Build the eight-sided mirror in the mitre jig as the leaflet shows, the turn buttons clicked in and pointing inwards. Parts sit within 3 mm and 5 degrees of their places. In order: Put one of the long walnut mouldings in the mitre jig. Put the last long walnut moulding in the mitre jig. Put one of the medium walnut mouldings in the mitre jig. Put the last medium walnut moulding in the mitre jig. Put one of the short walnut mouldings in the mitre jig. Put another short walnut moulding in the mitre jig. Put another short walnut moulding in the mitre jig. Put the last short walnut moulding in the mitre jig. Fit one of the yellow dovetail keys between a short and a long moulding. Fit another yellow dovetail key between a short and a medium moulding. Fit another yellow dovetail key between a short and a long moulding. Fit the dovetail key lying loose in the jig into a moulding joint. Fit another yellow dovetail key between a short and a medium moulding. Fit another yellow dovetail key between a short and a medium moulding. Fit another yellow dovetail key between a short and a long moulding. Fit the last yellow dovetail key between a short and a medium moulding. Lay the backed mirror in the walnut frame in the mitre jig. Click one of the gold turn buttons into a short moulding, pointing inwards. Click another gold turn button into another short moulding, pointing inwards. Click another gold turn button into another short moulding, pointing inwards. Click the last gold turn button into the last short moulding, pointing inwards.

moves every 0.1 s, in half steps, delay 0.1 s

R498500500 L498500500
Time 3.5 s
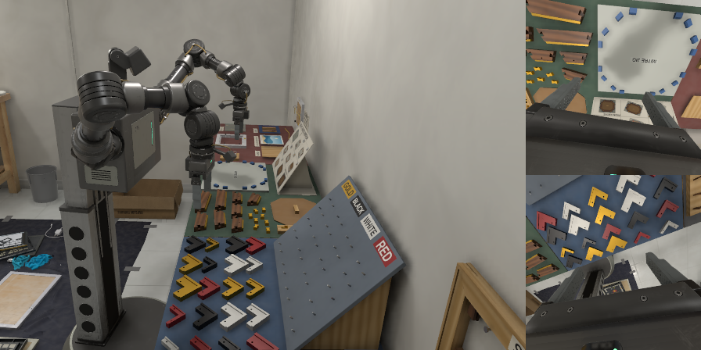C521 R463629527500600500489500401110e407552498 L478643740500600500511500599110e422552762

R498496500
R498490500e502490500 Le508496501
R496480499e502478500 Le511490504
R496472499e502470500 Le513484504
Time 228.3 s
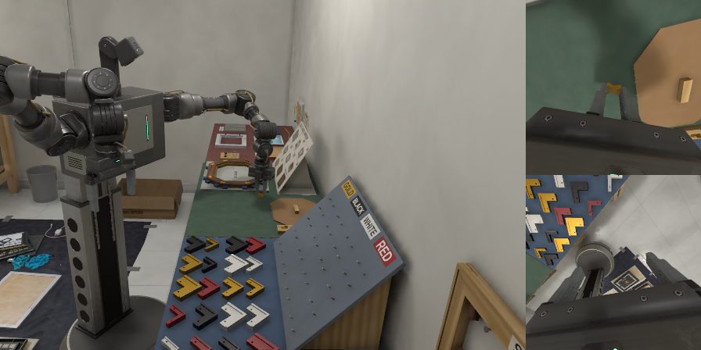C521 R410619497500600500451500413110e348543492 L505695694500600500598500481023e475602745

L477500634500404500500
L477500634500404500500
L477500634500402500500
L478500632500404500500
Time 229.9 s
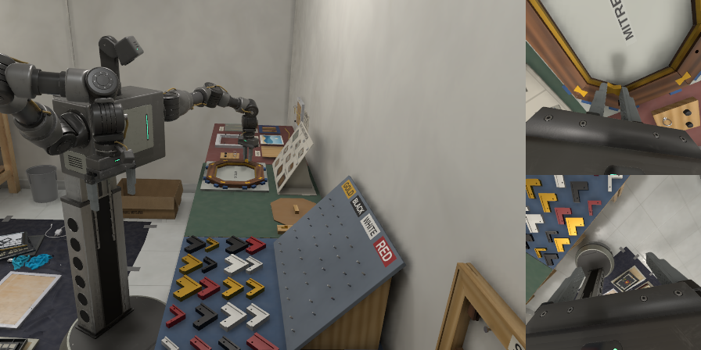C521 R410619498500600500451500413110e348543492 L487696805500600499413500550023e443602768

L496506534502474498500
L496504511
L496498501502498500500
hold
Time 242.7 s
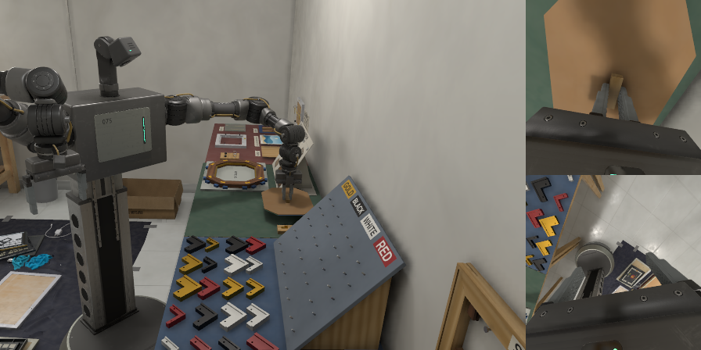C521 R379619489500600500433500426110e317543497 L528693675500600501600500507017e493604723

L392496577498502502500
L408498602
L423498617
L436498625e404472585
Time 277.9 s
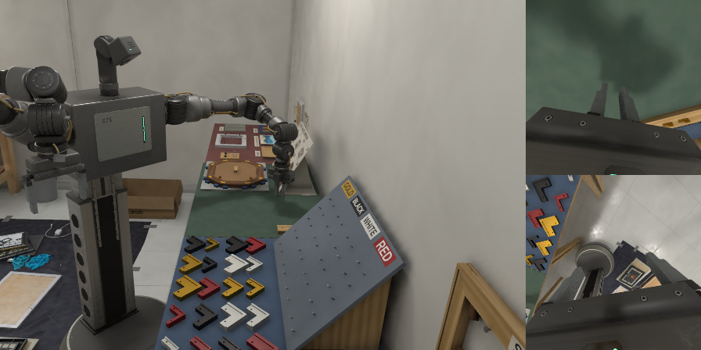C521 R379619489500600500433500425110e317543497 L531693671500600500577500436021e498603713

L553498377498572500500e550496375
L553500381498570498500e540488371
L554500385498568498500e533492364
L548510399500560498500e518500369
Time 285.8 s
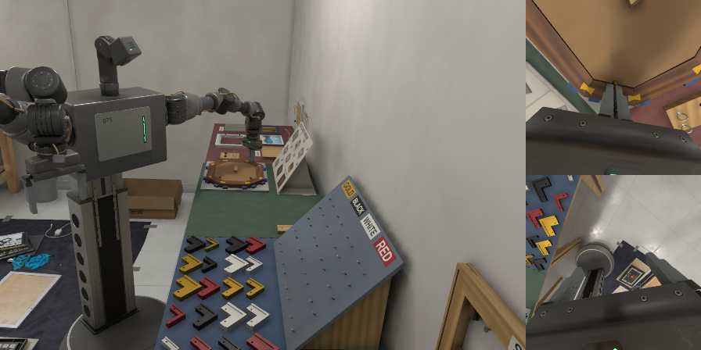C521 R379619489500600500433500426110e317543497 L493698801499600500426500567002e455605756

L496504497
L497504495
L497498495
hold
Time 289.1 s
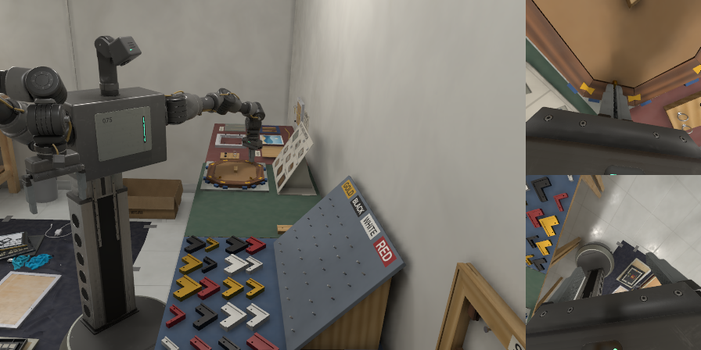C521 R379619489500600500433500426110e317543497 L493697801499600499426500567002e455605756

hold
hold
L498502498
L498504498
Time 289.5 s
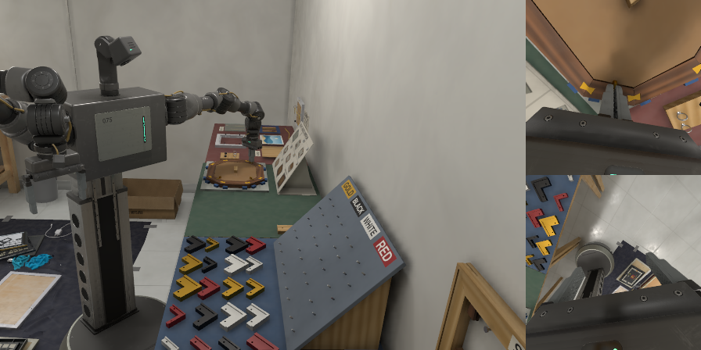C521 R379619489500600500433500426110e317543497 L493697801500600500426500567002e455605756

L498506498
L498506498
L498506498
L496498497
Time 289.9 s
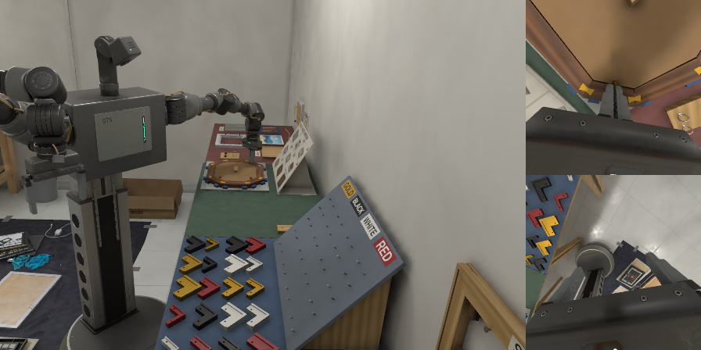C521 R378619489500600500433500426110e317543497 L493698801500600500426500567002e455606756

L498498498
hold
hold
hold
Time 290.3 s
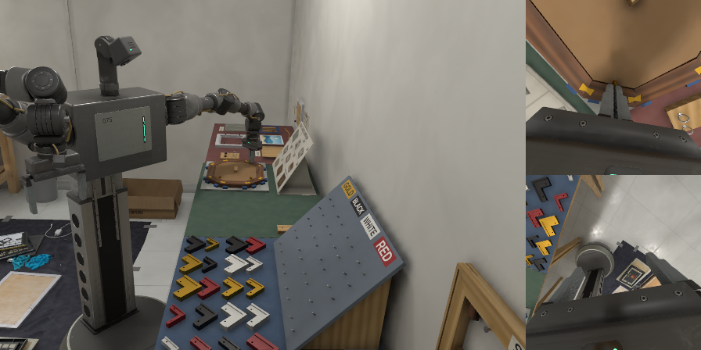C521 R379619489500600500433500425110e317543497 L493698801500600500426500567002e455606756

hold
L498494498
L498490498
hold
hold
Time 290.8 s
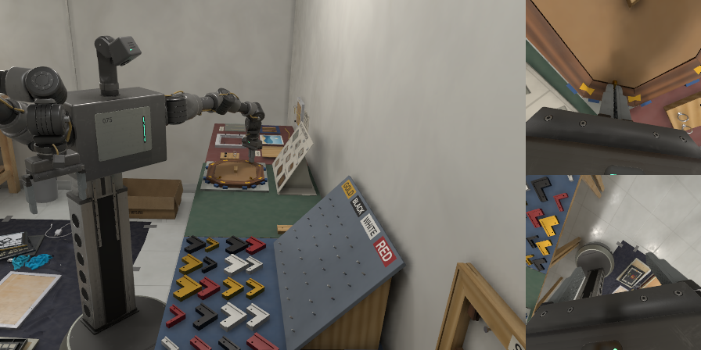C521 R379619489500600500433500426110e317543497 L493698801499600500426500567002e455605756

hold
L498490498
L498480498
L496466499
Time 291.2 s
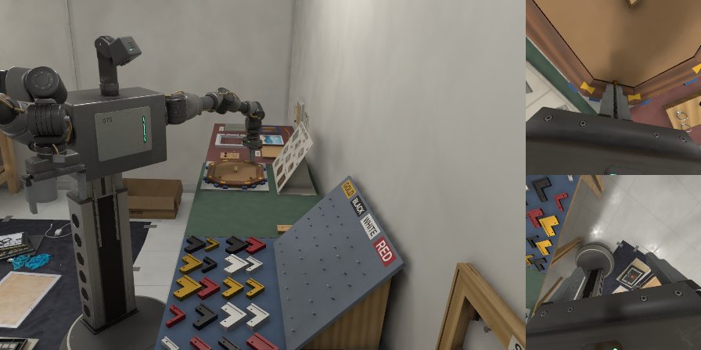C521 R379619489500600500433500426110e317543497 L493696801500600500426500567002e454604756

L493458495
L484464487507500493500
L477468482517500483500e370492547
L474468483522500477500e358506539
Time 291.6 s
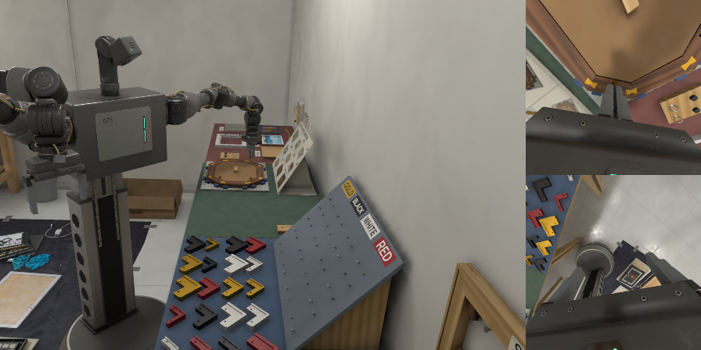C521 R379619489500600500433500425110e317543497 L491689800505600506426499567002e439599762

Re504498501 L469480481527502472500
L466502474534502467500e350534513
L470522471532500469500e374552501
L483544479517500481500
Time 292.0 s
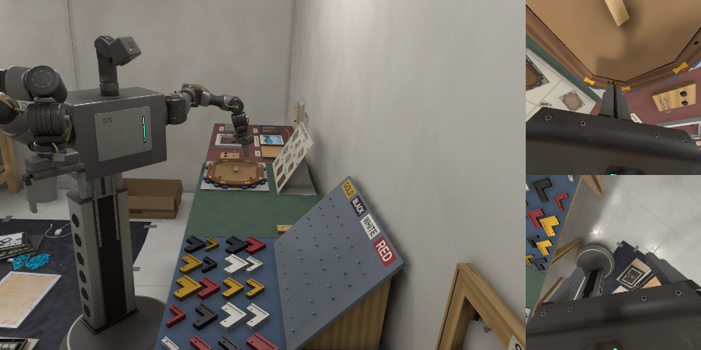C521 R378619489500600500433500425110e317543497 L485688795525593528426500567002e409606765

L493548491
L500542498
L500524500
hold
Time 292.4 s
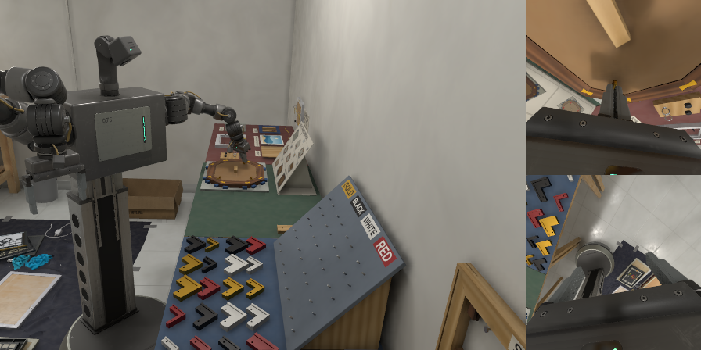C521 R379619489500600500433500425110e317543497 L485696794528591530426500568002e407612764

L496500499
hold
L498498498
hold
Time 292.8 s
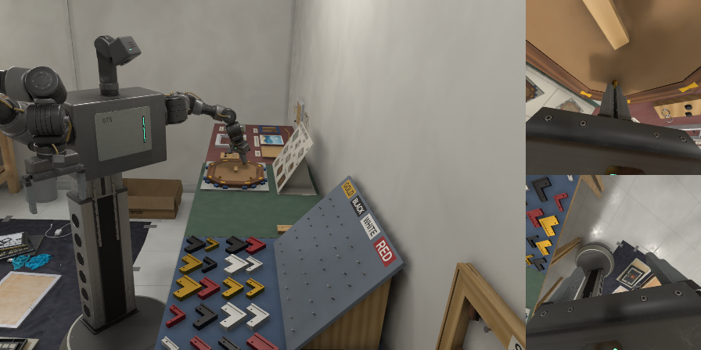C521 R378619489500600500433500426110e317543497 L484696794528591530426500568002e407612764

hold
L500500502
hold
L500498500
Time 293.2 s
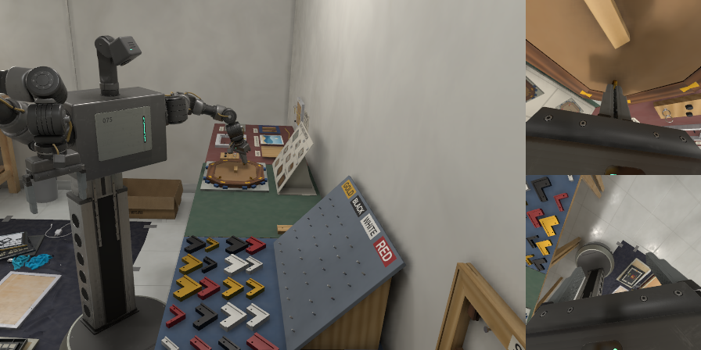C521 R379619489500600500433500426110e317543497 L485697795528591530426500568002e407612764

hold
hold
hold
L496502497
L494504497
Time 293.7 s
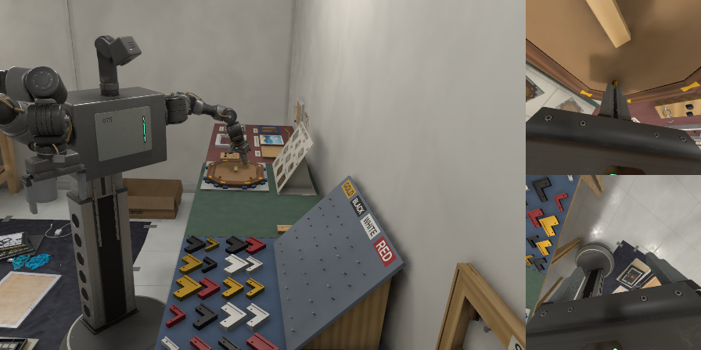C521 R379619489500600500433500426110e317543497 L485697795528591530426500568002e407612764

L496504497
L498502498
L498502498
L498504498
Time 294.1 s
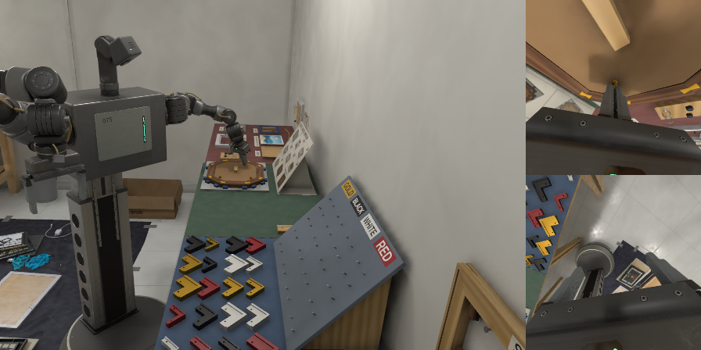C521 R379619489500600500433500426110e317543497 L485697794528591530426500568002e407612764

hold
L498500500
hold
hold
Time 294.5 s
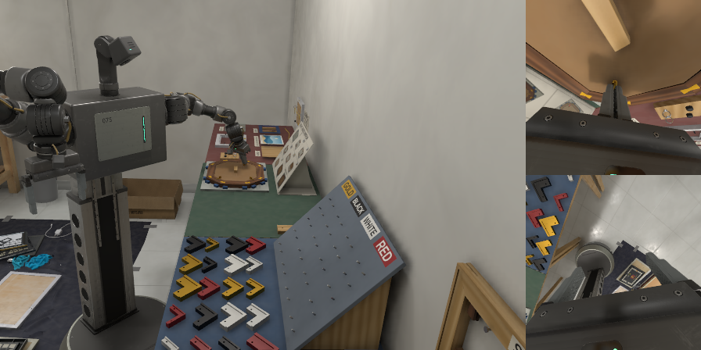C521 R379619489500600500433500426110e317543497 L485697794528591530426500568002e407612764

hold
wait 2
L498500498500498500511
hold
hold
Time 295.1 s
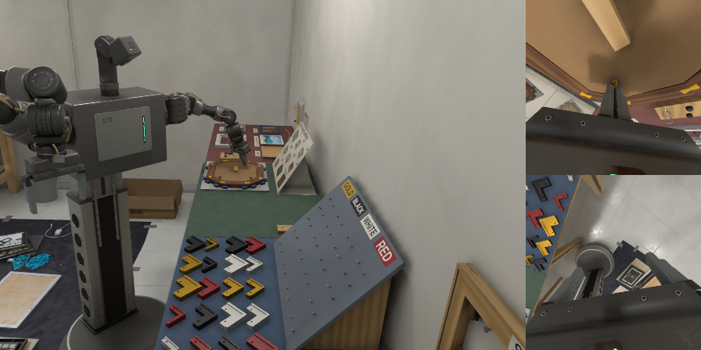C521 R379619489500600500433500426110e317543497 L485697794528591530426500567002e407612764

hold
L498498500
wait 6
L496494497
L495488495
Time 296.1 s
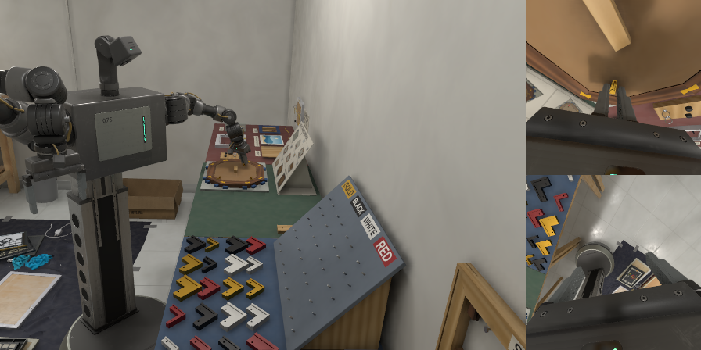C521 R379619489500600500433500426110e317543497 L485697794528591530426500567013e407612764

L493478493497500504500
L491472492490500509500
L496476497479500519500
L500484502471500530500
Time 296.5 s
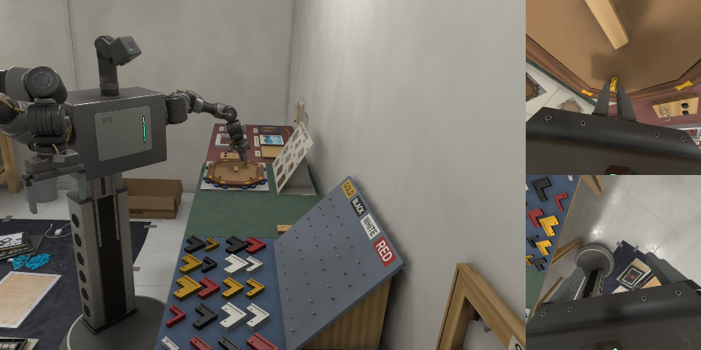C521 R378619489500600500433500426110e317543497 L483693793523594526426500567013e411607765

L504488503468500531500
L504490501471500528500
L502492500479500519500e589474487
L498494500488500512500e567476489
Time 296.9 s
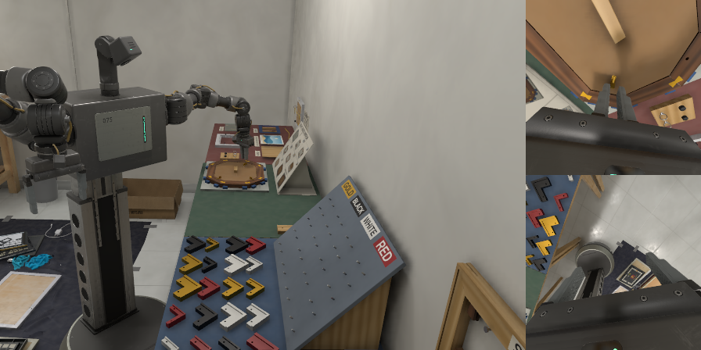C521 R379619489500600500433500425110e317543497 L484691794504600504426500567013e431600764

L496494499
L498496498500500502500
hold
hold
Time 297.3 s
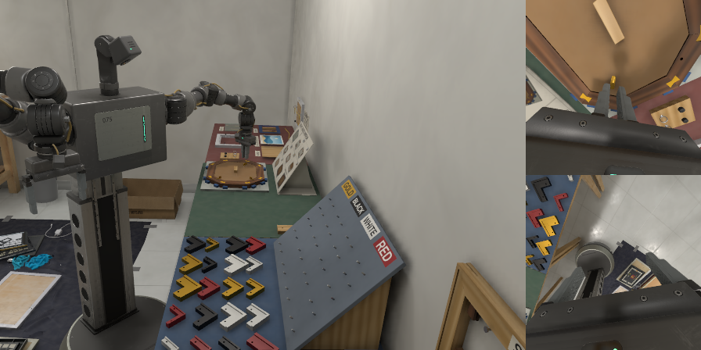C521 R378619489500600500433500426110e317543497 L484690794500600501426499567013e435598763

L496506499508500491500
L494508497517500483500
L493512495531500471500
L493512495539502464500
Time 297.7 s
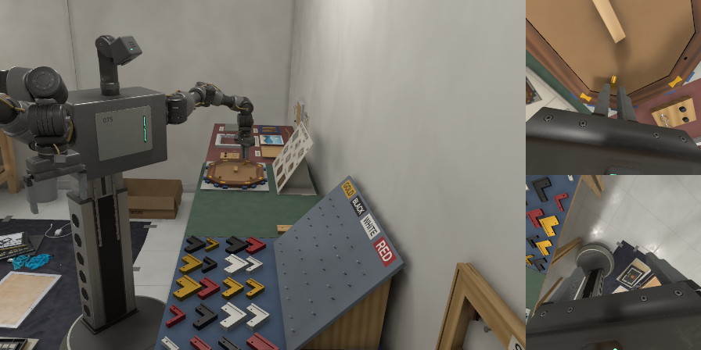C521 R379619489500600500433500425110e317543497 L484692794508599510426499567013e422601765

L493508493532502467500
L497504493522500477500
L499504496510500488500
hold
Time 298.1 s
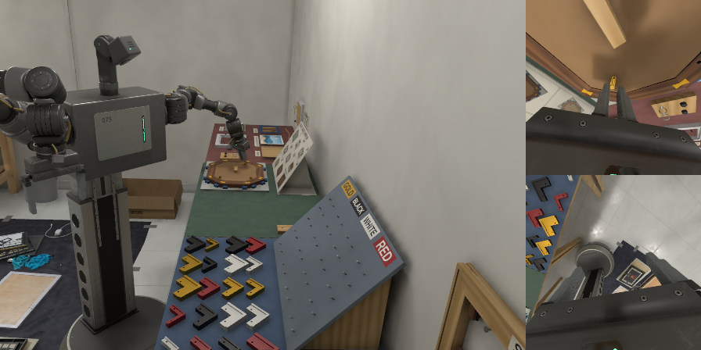C521 R378619489500600500433500426110e317543497 L483693793527592530426500568013e407606765

hold
L498498500500500500500
hold
L500500500
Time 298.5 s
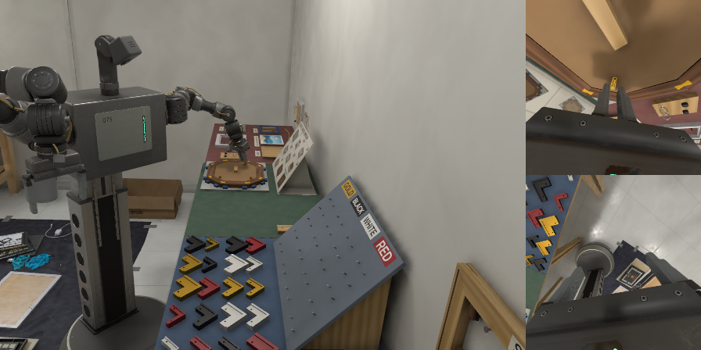C521 R379619489500600500433500426110e317543497 L483693793528591530426500568013e407606765

L502504502502498500500
L502506502
L502508502500500500500
L500508502
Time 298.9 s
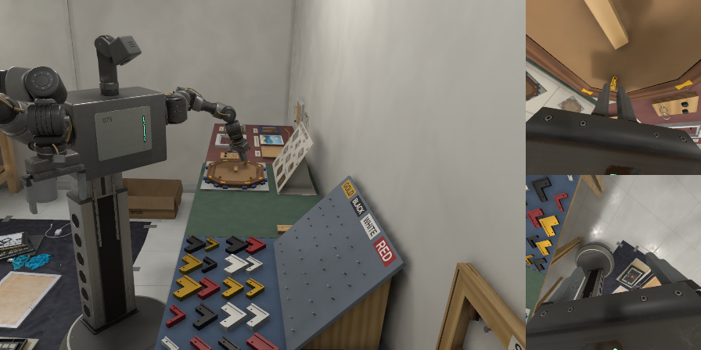C521 R379619489500600500433500426110e317543497 L484694794527591531426500567013e408607765

L500508500
L502508500
L502508502
L500508502
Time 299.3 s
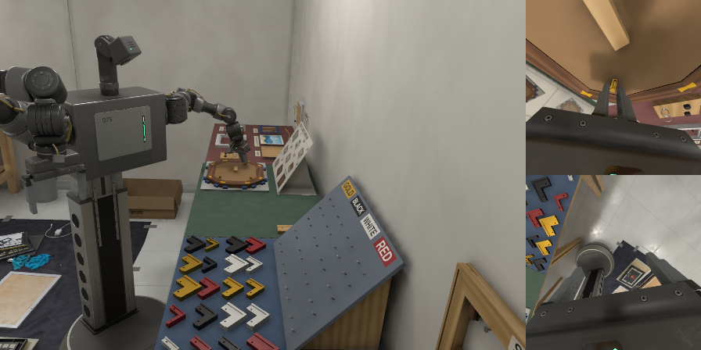C521 R379619489500600500433500426110e317543497 L485696794528591530426500567013e409608765

L500508502
hold
hold
hold
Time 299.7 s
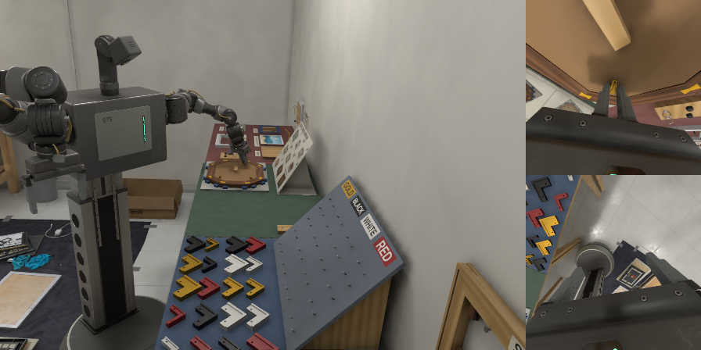C521 R379619489500600500433500426110e317543497 L485698795527591530426500567013e409609765

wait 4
L496498499500500500486
hold
hold
hold
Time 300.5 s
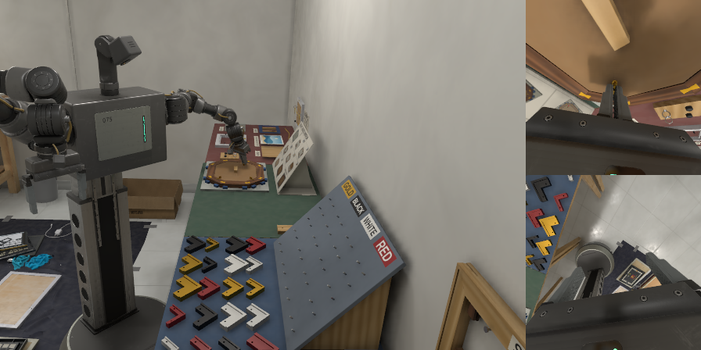C521 R379619489500600500433500426110e317543497 L485698795527591530426500567003e409609765

hold
hold
L498494498
L498486498
L496478497493500507500
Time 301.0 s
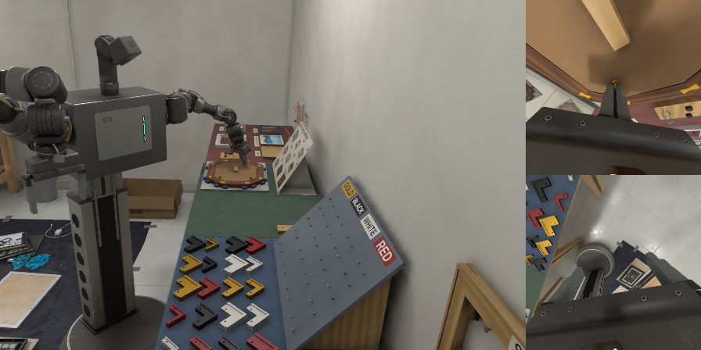C521 R379619489500600500433500426110e317543497 L485697795527591530426500567002e409608765

L495472495481500517500
L493472493471500528500
L491478490464500534500
L492484488466500531500
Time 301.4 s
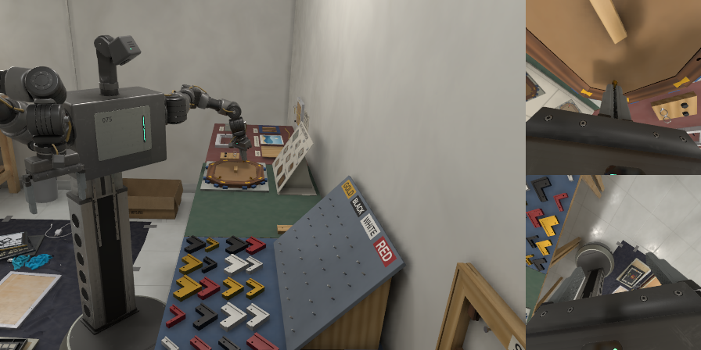C521 R378619489500600500433500426110e317543497 L483692794514598516426500568002e422600765

L493490491476500522500e583480488
L495492495487500514500e561480490
L494494497495500505500
hold
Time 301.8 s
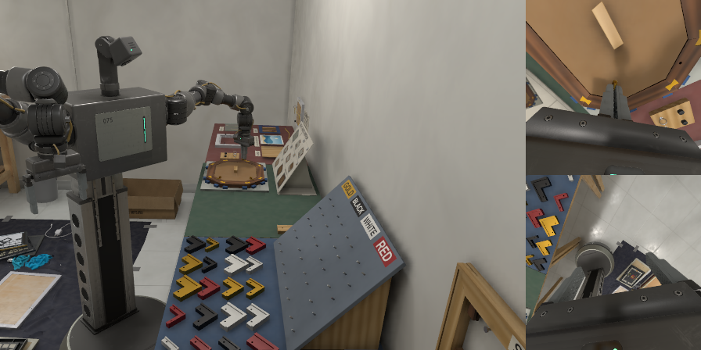C521 R379619489500600500433500426110e317543497 L483690792500600500426500568002e433596763

hold
hold
hold
hold
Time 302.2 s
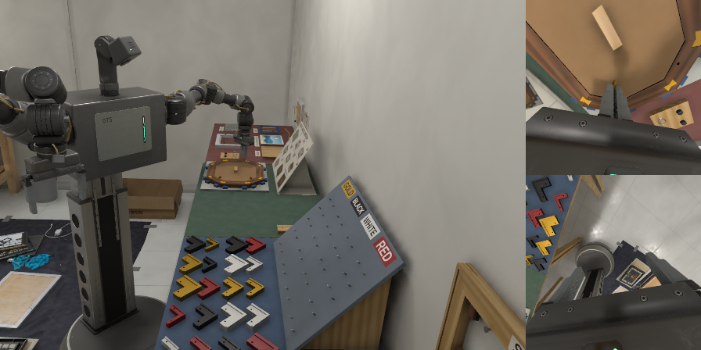C521 R379619489500600500433500426110e317543497 L483690792500600500426500568002e433596763

L498502498
hold
hold
hold
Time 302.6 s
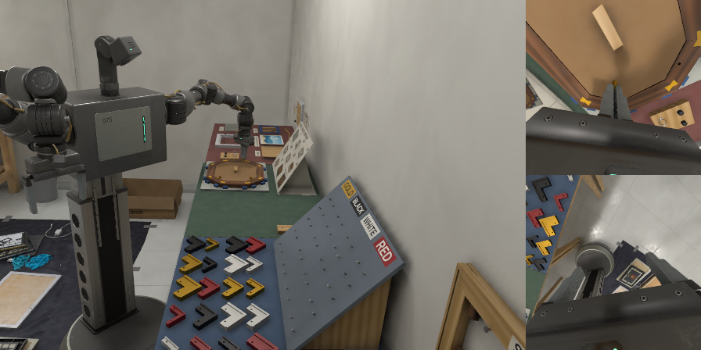C521 R379619489500600500433500426110e317543497 L483690792500600500426500568002e433597763

L504498503
L509498510
L518498515
L527500523
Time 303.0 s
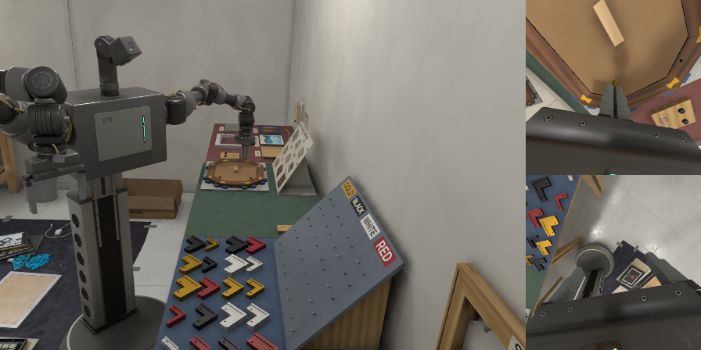C521 R378619489500600500433500426110e317543497 L485690794500600500426500568002e437597763

L537510531
L541522535
L532526526
L514522511502500500500
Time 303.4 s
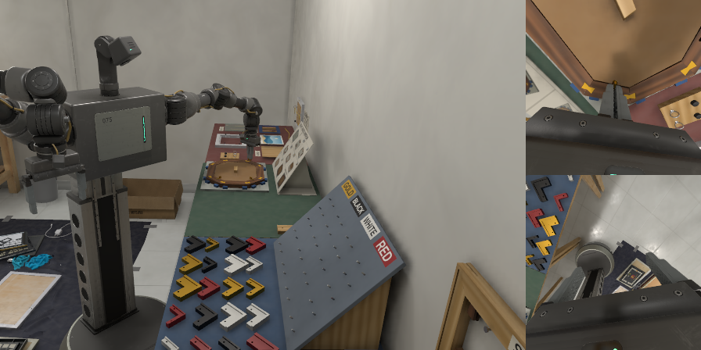C521 R379619489500600500433500426110e317543497 L493694801500600500426500568002e452602757

L500512500
L494502497
hold
hold
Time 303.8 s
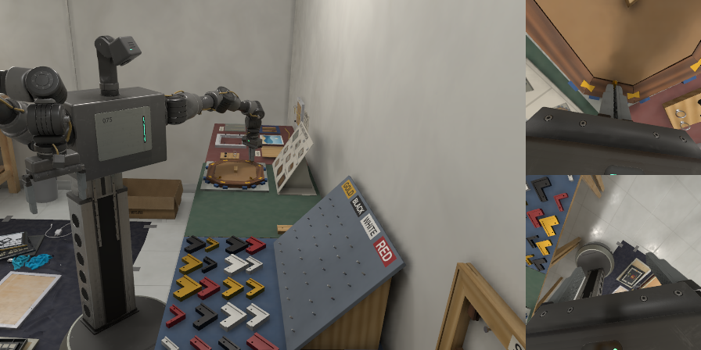C521 R378619489500600500433500426110e317543497 L493696802500600500426500567002e454604756

hold
hold
L495498495
hold
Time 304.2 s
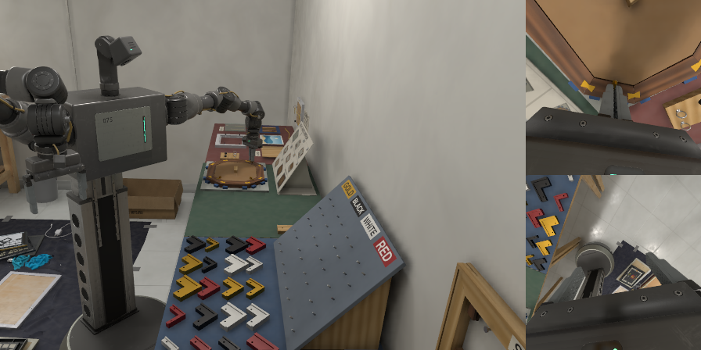C521 R379619489500600500433500426110e317543497 L493696802500600500426500568002e454603756

hold
L495498495
hold
hold
